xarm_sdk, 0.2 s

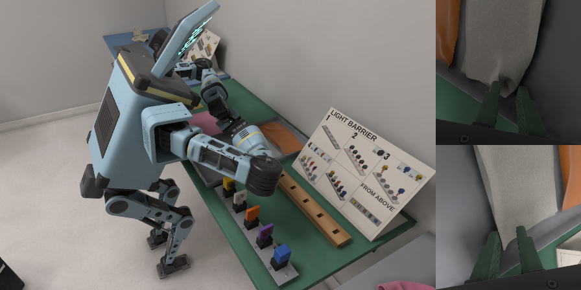R 451 -251 32, 51 -1 -86, 86 1 51, 22. L 451 -39 33, 52 0 -85, -85 -1 -52, 22. Base. Camera -126 -992 830, 35 70 -62, 89 -45 0
right.set_servo_cartesian([451.3, -250.8, 32.3, 149.2, 0.7, 90.0])
right.set_gripper_position(173)
left.set_servo_cartesian([451.0, -39.5, 33.4, -148.5, -0.2, -89.2])
left.set_gripper_position(167)
base.move(0.0, 0.0, 0.0)

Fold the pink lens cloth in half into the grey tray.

right.set_servo_cartesian([440.6, -251.8, 36.2, 152.5, 0.8, 90.1])
left.set_servo_cartesian([440.8, -39.7, 36.8, -151.8, -0.2, -89.2])
base.move(0.0, 0.2, 0.0)
